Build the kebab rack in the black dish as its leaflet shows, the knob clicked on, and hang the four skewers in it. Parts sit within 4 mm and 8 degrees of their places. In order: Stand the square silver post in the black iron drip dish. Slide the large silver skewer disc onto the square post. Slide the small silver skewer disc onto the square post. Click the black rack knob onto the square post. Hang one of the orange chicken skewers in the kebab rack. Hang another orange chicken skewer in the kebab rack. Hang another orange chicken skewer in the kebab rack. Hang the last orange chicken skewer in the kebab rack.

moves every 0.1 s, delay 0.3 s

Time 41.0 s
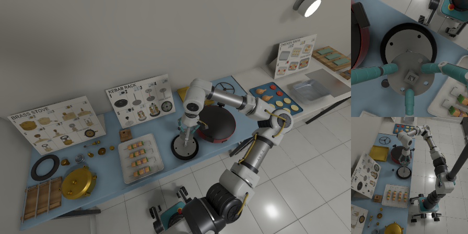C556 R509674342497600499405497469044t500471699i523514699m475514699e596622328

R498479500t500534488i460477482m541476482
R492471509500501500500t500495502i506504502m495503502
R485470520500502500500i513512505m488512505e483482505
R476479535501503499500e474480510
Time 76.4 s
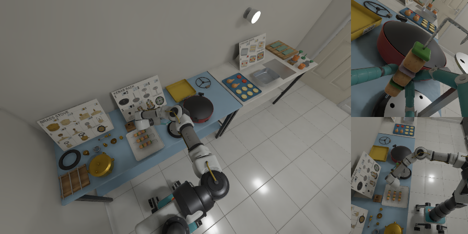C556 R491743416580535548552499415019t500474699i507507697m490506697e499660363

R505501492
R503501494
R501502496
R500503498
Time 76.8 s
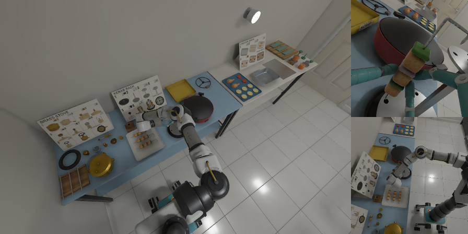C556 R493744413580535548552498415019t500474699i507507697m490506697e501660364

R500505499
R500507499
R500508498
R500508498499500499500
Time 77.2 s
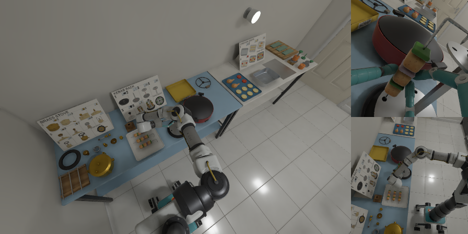C556 R493746413580535548552498415019t500474699i507507697m490506697e501661363

R500507498498500499500
R500506498497500498500
R500504498
R500502498498500499500
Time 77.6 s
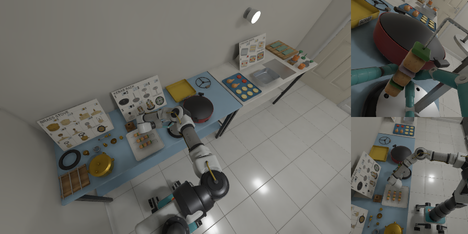C556 R494749413581535547552496415019t500474699i507507697m490506697e500663363

hold
hold
hold
R500498498t500511497i500494499m500494499
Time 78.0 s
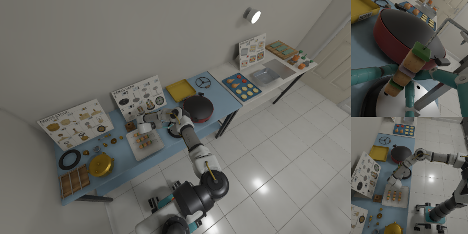C556 R494751412581536546552493415019t500474699i507507697m490506697e500665362

R500498497t500501500i500500501m501500500
Rt500499500i501500500m499500500
Rt500499500i502500500m498501500
Rt500498500i503500500m497501500
Rt500498500i504501500m497501500
Rt500492500i516507501m487507501
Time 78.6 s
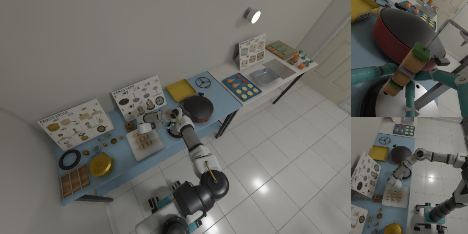C556 R494751412581536546552493415022t500471700i507508697m489507697e500665362

Rt500491500i518508502m486507502
Rt500495500i515506502m488507502
Rt500501500i508503501m494503501
Rt500504500
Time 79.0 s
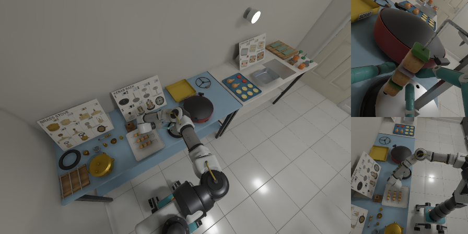C556 R494751412581536546552493415045t500464700i520514698m478513698e500664363

R499498498t500504500
R494496496i501500500
R488494494
R480490489
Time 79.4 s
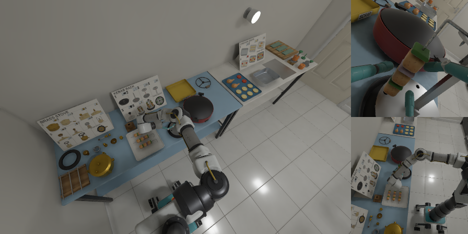C556 R494751412581536546552493415053t500465700i528517699m472516700e500664363

R475488485m499500500
R470484487
R467482493
R467480508
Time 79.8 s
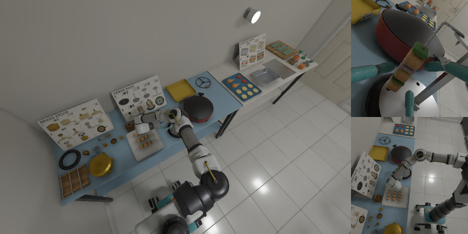C556 R488748409581536546552493415053t500467700i528517699m472516700e496664361

R467481518499501502500
R464486510496502508500
R461493493492503514500
R458498479490504518500
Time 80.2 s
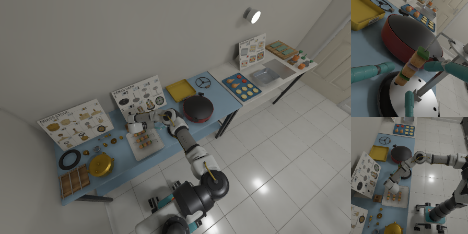C556 R477742411581536546551493414053t500467700i528517699m471516700e487663358

R458501473490504520500
R458503471490505520500
R459503470490505521500
R459503470490505521500
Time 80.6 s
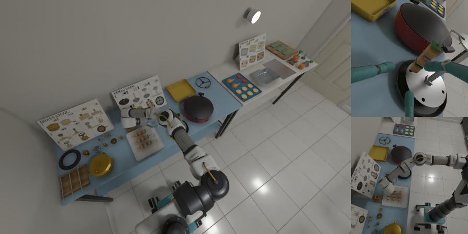C556 R464742408576553539549494413053t500467700i528517699m471516700e484661357

R459503471490505521500
R459504471490505521500
R460505471490505521500
R460504470491505521500
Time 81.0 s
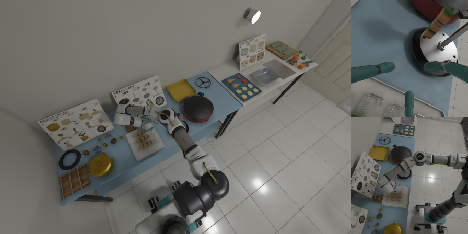C556 R446745396559576526544496411053t500467700i528517699m471516700e485659357

R461504471491505521500
R460504470491505521500
R460506470491506521500
R461506470492505522500
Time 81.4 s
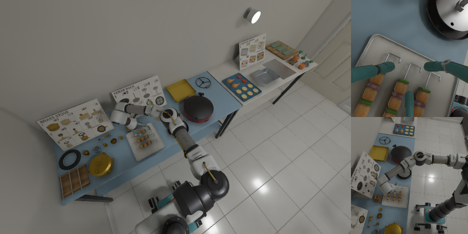C556 R432748387542590515540496409053t500467700i528517699m471516700e487660358

R461506471493505522500
R461506470493505522500
R461506470493505522500
R461507470493505522500
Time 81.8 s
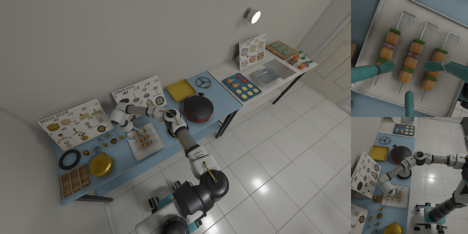C556 R417751377518598504535497407053t500467700i528517699m471516700e490663359

R461507470493505522500
R463507471493505521500
R466507473494505520500
R473505478496504516500
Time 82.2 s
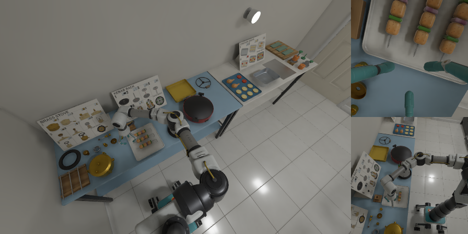C556 R401754367492600496530499405053t500467700i528517699m471516700e494670360

R480503484497503512500
R489502491
R495501495
R498500498500500501500
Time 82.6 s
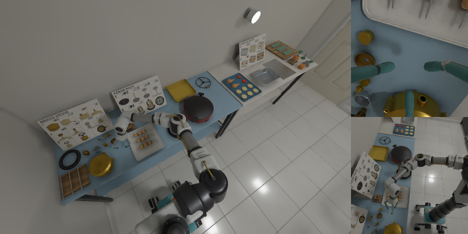C556 R387756357468594491525499403053t500467700i528517699m471516700e499678359

R499499498
hold
hold
B499495503
B498486507
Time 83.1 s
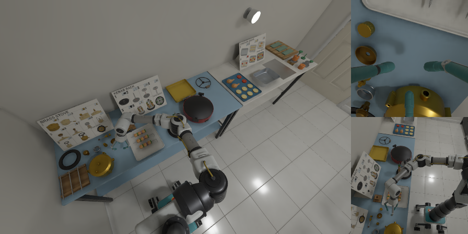C556 R385757357466593490524499403053t500467700i528517699m471516700e499680359

B497474511
R504498501500500501500 B495464516
B494455520
B493448523
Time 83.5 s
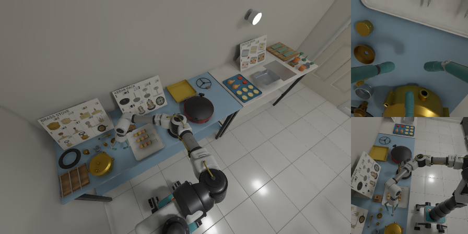C556 R388757358466594491524499403053t500467700i528517699m471516700e503680361

B492442526
B492438529
B492436530
B492435530
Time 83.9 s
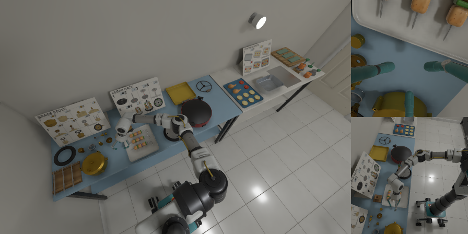C556 R388757358465593491524499403053t500467700i528517699m471516700e503680361

R500499499 B492435529
B492437528
B493442526
B494448524
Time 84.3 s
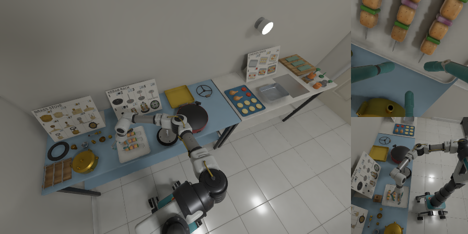C556 R386757357465593491524499403053t500467700i528517699m471516700e498680358

B494456521
B495464516
B496474512
B498484507
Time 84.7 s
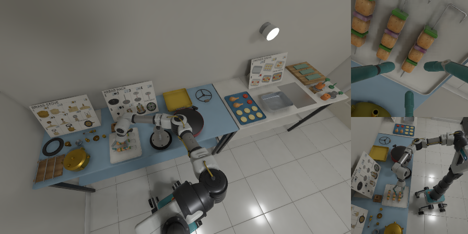C556 R384756356465593490524499403053t500467700i528517699m471516700e497680357

hold
hold
hold
hold
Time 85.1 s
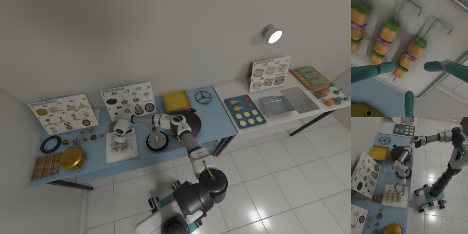C556 R383756355465593490524499403053t500467700i528517699m471516700e495679357

hold
R502500500t500501500m501500500 B500500500
R499505499t500503499i496498499m504498499
R496512498t500512497i485491496m515492496
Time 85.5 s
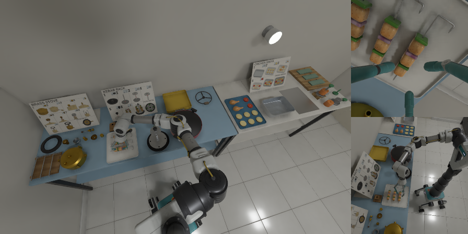C556 R385757356466593491524499403053t500467700i528517699m471516700e498679359

R493521497t500503499i497498499m504498499
R492527498500501501500t500511498i488493497m513493497
R493527498t500494502i508504503m492504503
R496523498m493504502
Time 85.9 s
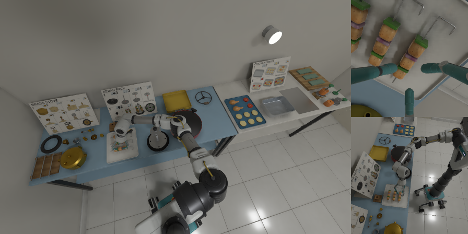C556 R384759356465593490524499403035t500474698i520512697m480511697e498681358

R498517498501500500500
R500514498i504502500
Ri501501500
R500503499
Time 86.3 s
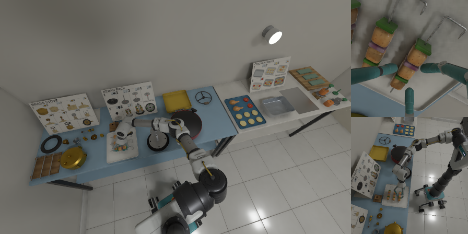C556 R382768356464593490524499403045t500470699i525514700m475514699e496685355

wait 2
R498501498
R496502498
Ri502500501
hold
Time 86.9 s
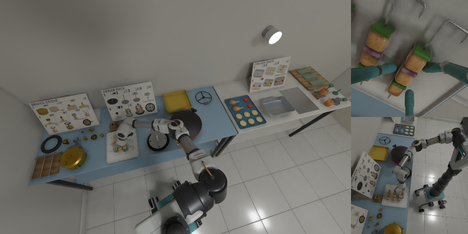C556 R382771356465593491524500403047t500469699i525515699m474515699e495687355

Ri503501501
hold
Ri504501502
Rt500503500i500499501m502499500
